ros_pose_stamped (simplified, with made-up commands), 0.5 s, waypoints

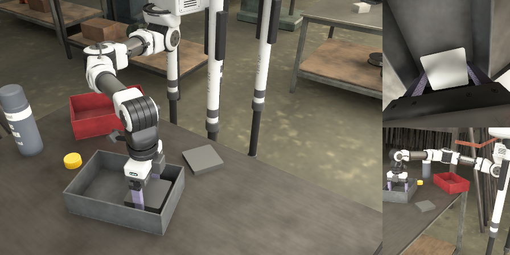R 606 532 44, 0 -1 -100, -77 -63 0, 91. Camera 836 1067 643, -45 -67 -58, -83 56 -1
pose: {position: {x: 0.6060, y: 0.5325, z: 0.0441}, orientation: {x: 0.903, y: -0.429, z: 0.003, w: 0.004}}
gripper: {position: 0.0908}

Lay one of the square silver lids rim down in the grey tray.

pose: {position: {x: 0.6065, y: 0.5324, z: 0.0209}, orientation: {x: 0.903, y: -0.430, z: 0.003, w: 0.003}}
gripper: {position: 0.1028}
